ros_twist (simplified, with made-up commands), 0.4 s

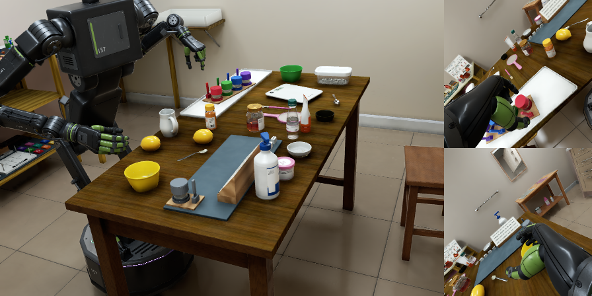R 379 -222 913, 41 88 -26, 91 -42 0, 66, tips 15 6 124, 21 87 125, 4 87 125, -12 87 122, -27 88 110. L 103 418 924, 5 -1 -100, -100 -4 -5, 40, tips 15 -10 125, 15 -84 125, 6 -44 74, -10 -40 66, -21 -39 59. Base. Camera 1545 -991 1514, -61 65 -45, 75 65 -9

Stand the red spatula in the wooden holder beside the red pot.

finished: true
